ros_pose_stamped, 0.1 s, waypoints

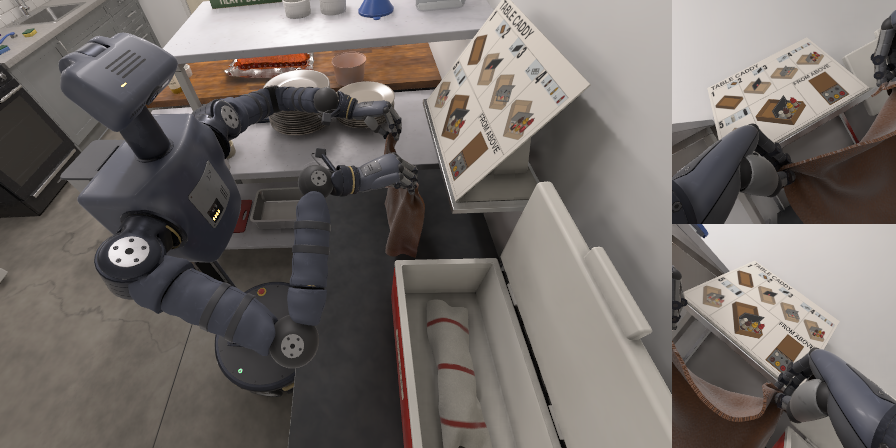R 580 54 328, 61 23 -76, 71 27 65, 0, tips 14 41 123, 22 58 126, 3 55 125, -13 49 121, -28 52 110. L 560 281 291, 61 -23 -76, -77 2 -63, 0, tips 15 -38 125, 22 -51 126, 4 -50 125, -13 -47 122, -27 -49 110. Base. Camera 521 -480 848, -14 61 -78, 99 10 -9
right_pose: {position: {x: 0.5800, y: 0.0545, z: 0.3277}, orientation: {x: 0.535, y: 0.771, z: 0.284, w: 0.199}}
right_gripper: {position: 0.0003}
right_thumb: {thumb_x: 0.0136, thumb_y: 0.0410, thumb_z: 0.1232}
right_index: {index_x: 0.0224, index_y: 0.0576, index_z: 0.1264}
right_middle: {middle_x: 0.0032, middle_y: 0.0550, middle_z: 0.1248}
right_ring: {ring_x: -0.0125, ring_y: 0.0492, ring_z: 0.1213}
right_little: {little_x: -0.0278, little_y: 0.0517, little_z: 0.1096}
left_pose: {position: {x: 0.5600, y: 0.2812, z: 0.2910}, orientation: {x: -0.627, y: 0.697, z: -0.308, w: 0.162}}
left_gripper: {position: 0.0000}
left_thumb: {thumb_x: 0.0150, thumb_y: -0.0380, thumb_z: 0.1251}
left_index: {index_x: 0.0217, index_y: -0.0508, index_z: 0.1257}
left_middle: {middle_x: 0.0045, middle_y: -0.0502, middle_z: 0.1254}
left_ring: {ring_x: -0.0125, ring_y: -0.0473, ring_z: 0.1220}
left_little: {little_x: -0.0273, little_y: -0.0493, little_z: 0.1096}
base: {forward: 0.0000, left: 0.0000, turn_left: 0.000}

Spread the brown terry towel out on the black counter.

right_pose: {position: {x: 0.5797, y: 0.0538, z: 0.3200}, orientation: {x: 0.522, y: 0.781, z: 0.286, w: 0.191}}
right_gripper: {position: 0.0000}
right_thumb: {thumb_x: 0.0166, thumb_y: 0.0589, thumb_z: 0.1159}
right_index: {index_x: 0.0204, index_y: 0.0427, index_z: 0.1203}
right_middle: {middle_x: 0.0039, middle_y: 0.0494, middle_z: 0.1221}
right_ring: {ring_x: -0.0125, ring_y: 0.0491, ring_z: 0.1212}
right_little: {little_x: -0.0279, little_y: 0.0516, little_z: 0.1095}
left_pose: {position: {x: 0.5586, y: 0.2929, z: 0.2983}, orientation: {x: -0.603, y: 0.719, z: -0.295, w: 0.183}}
left_thumb: {thumb_x: 0.0175, thumb_y: -0.0632, thumb_z: 0.1146}
left_index: {index_x: 0.0194, index_y: -0.0367, index_z: 0.1195}
left_middle: {middle_x: 0.0048, middle_y: -0.0437, middle_z: 0.1220}
left_ring: {ring_x: -0.0125, ring_y: -0.0481, ring_z: 0.1220}
left_little: {little_x: -0.0271, little_y: -0.0502, little_z: 0.1096}
